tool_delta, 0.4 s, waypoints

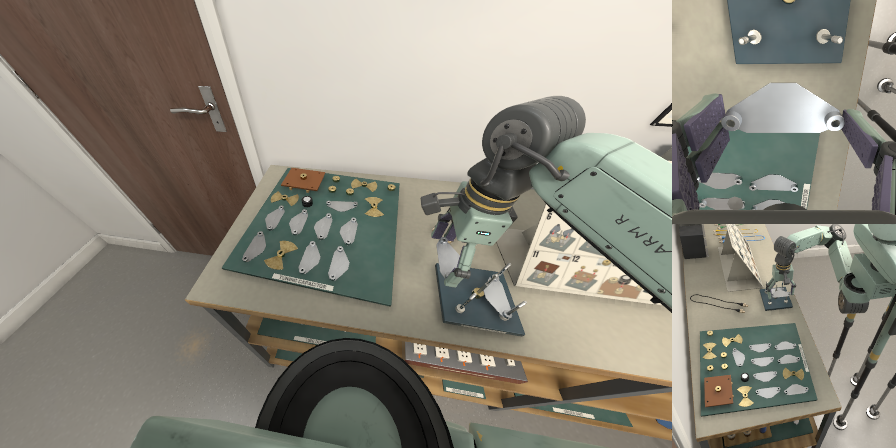R 215 363 246, -1 100 0, -19 0 -98, 96. Base. Camera 495, 0 74 67, 100 0 0

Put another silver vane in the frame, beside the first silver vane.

R554506512499501499491 B500500500
